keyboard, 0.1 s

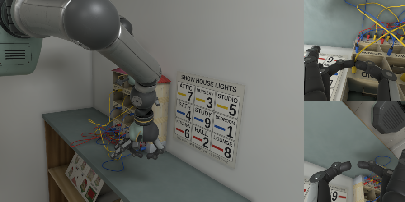R -7 411 835, 4 97 26, -99 0 17, 12, tips 0 -16 129, 23 103 129, 0 14 131, -23 103 129. L -29 299 1123, 24 97 3, -53 11 84, 1, tips 0 11 129, 23 -83 143, 0 -7 131, -23 -84 142. Base. Camera 542, 1 25 97, 100 -4 0

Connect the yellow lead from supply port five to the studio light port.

L> d2 r1 w2 x1 index 0 1 1 ring 0 2 0
